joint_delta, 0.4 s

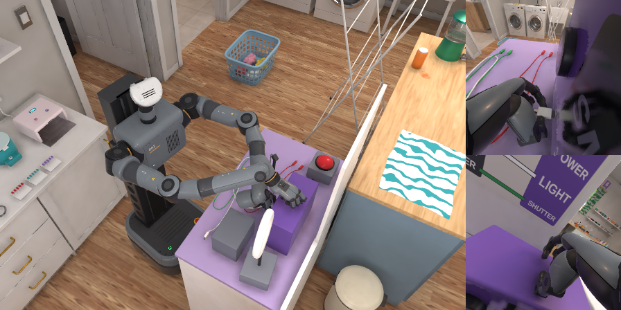R joints 94 16 -52 45 -132 67 -135, 730 129 1064, 22 11 -97, 97 7 23, 13, tips 18 27 105, 26 69 109, 6 44 75, -13 40 67. L joints 90 37 -90 69 -111 101 8, 638 159 878, 58 18 -79, 55 -81 22, 2, tips 11 -31 107, 25 -55 110, 6 -45 63, -13 -38 59. Torso joints 563. Base. Camera 1092 -681 2421, -40 48 -78, 76 65 1

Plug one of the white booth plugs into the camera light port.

R485501486516483484519510t499488501i500500500m500500500r500500500 L505487489485488503483498t509480489i498524481m500500500r500500500 T499 B500500500
